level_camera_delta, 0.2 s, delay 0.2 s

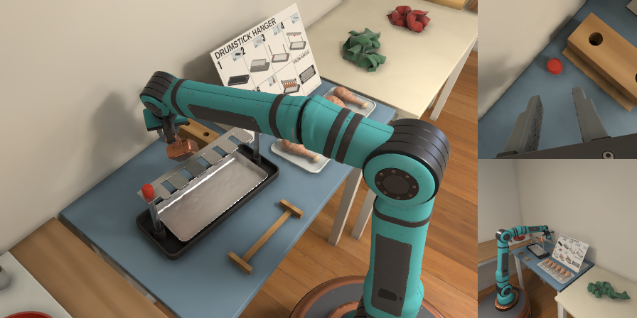R -207 748 817, -12 90 41, 96 0 28, 34. Camera 838, 0 73 69, 100 0 0

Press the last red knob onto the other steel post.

R495527523505491502500
